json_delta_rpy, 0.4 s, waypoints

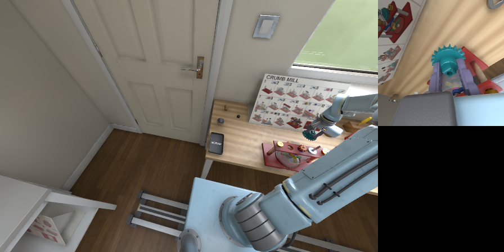R 520 -332 109, 1 0 -100, -65 -76 0, 28. Base. Camera 12 201 660, 58 14 -80, 23 -97 0

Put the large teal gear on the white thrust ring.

{"arm": {"position": {"x": -95.4, "y": 35.4, "z": 106.6}, "rotation": {"roll": 0.0, "pitch": 0.6, "yaw": 10.4}, "grip": 0.00}}
